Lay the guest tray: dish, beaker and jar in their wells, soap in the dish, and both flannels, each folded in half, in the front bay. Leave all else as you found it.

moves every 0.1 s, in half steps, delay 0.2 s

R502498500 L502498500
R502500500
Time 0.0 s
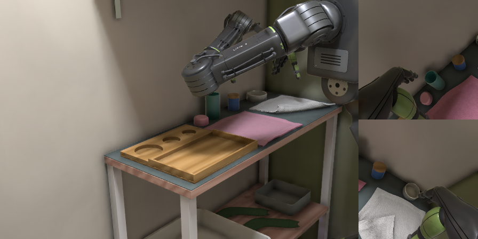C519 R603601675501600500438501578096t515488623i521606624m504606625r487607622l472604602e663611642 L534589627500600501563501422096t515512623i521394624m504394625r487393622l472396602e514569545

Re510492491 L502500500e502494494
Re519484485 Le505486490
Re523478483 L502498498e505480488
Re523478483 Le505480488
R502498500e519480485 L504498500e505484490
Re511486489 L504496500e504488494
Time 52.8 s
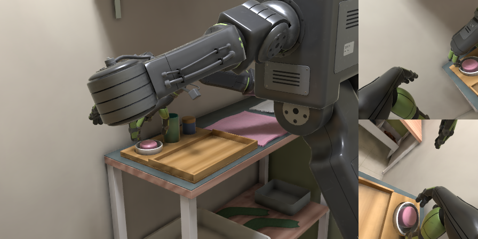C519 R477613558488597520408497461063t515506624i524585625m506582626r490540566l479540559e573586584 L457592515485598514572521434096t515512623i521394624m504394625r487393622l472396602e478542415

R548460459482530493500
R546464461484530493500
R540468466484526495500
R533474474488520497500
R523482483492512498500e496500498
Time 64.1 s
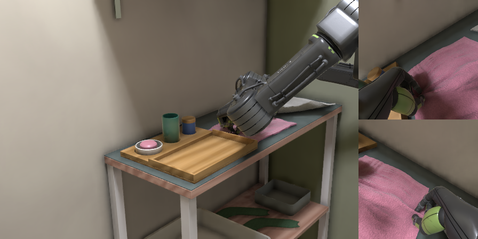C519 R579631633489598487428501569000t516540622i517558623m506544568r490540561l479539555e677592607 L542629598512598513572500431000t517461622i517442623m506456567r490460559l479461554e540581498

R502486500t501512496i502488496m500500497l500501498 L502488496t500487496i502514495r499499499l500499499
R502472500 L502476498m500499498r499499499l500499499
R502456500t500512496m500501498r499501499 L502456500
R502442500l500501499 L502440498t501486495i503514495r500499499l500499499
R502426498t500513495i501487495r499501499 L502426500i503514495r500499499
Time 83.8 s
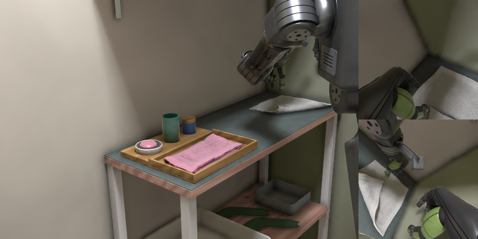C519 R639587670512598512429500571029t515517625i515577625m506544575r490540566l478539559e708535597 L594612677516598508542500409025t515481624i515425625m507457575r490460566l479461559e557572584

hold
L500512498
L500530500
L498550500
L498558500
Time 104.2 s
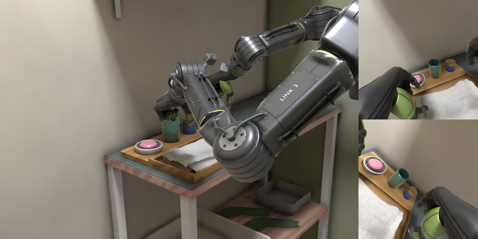C519 R529598573502598521426488566028t515517624i515577626m507544574r490540566l478540559e609541591 L498596537520590539574512434029t515484624i515423625m506457575r490460566l479461560e528577431

L504500500
hold
R504498500 L502500500
L500510502502500504500
L496526506506500506500
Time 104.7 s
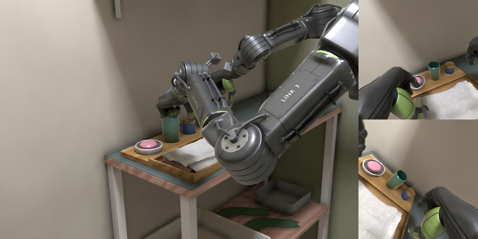C519 R529597572501598522426486566028t515517624i515577626m507544574r490540566l478540559e609541591 L498595537519590540574514434029t515484624i515423625m506457575r490460566l479461560e528577431

L491548513511500509500
L485566517513498515500
L485574517513498517500
L487572515513500515500
L491558513511500511500
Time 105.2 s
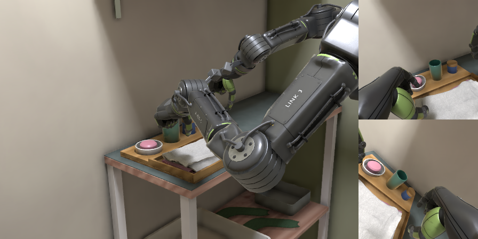C519 R529597572501598522426486566028t515517624i515577626m507544574r490540566l478540559e609541591 L495607540511588547572525436029t515484624i515423625m506457575r490460566l479461560e535584431

L494544506
L498532502502500504500
L502524500
L504512500
hold
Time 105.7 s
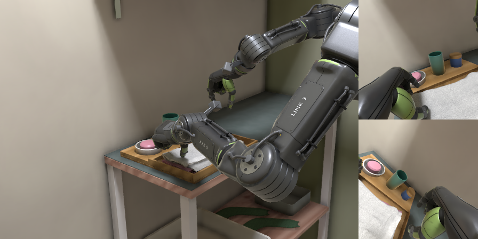C519 R529597572501598522426486566028t515517624i515577626m507544574r490540566l478540559e609541591 L492621543505585552570534437029t515484624i515423625m506457575r490460566l479461560e539588432

hold
L502500500
L504500500
L512500495
L519498489t500500501
L525498483
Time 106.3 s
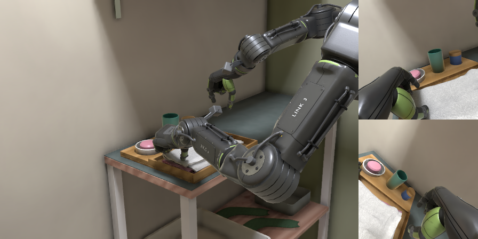C519 R529597572501598522426486566028t515517624i515577626m507544574r490540566l478540559e609541591 L493622542505585552570534437028t515483624i515423625m506457575r490460566l479461560e539588432

L529498480t500502501
L527496481t500503500
L525490483
L517472489t500504500
L508448498500500498500
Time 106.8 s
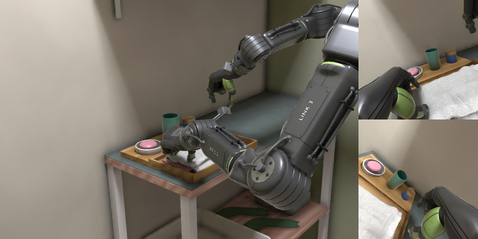C519 R530597572501598522426486566028t515517624i515577626m507544574r490540566l478540559e609541591 L499622538505585552570534437027t515482625i515423625m506457575r490460566l479461560e544589426

L500428502496500492500t500501500
L496418502489500489500t500499500
L492416502485500485500
L494420502483500483500e441456525
L496438502487500485500
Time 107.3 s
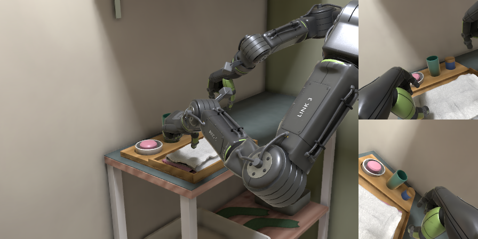C519 R529597572501598522426486566028t515517624i515577626m507544574r490540566l478540559e609541591 L499606537510587548572527436029t515484625i515423625m506457575r490460566l479461560e536583427

L498458502491502490500
L502480500
L502492500498500500500
hold
hold
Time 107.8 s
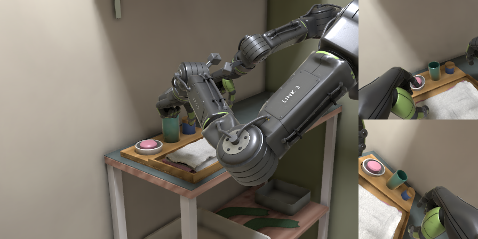C519 R529597572501598522426486566028t515517624i515577626m507544574r490540566l478540559e609541591 L498595537519590540574514434029t515484625i515423625m506457575r490460566l479461560e529578431

hold
hold
hold
hold
hold
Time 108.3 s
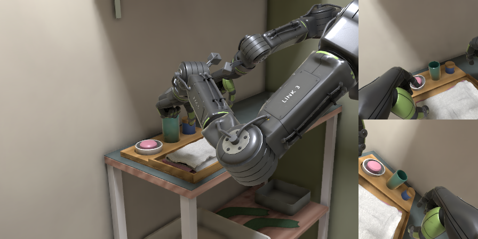C519 R529597572501598522426486566028t515517624i515577626m507544574r490540566l478540559e609541591 L498595537518590540574514434029t515484625i515423625m506457575r490460566l479461560e529578431

hold
hold
hold
hold
hold
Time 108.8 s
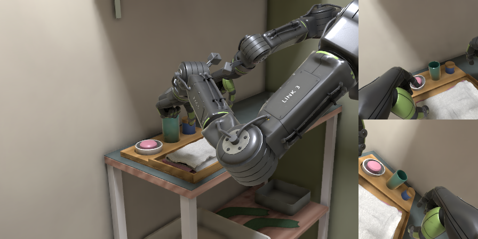C519 R530597572501598522426486566028t515517624i515577626m507544574r490540566l478540559e609541591 L498595537518590540574514434029t515484625i515423625m506457575r490460566l479461560e529578431

done
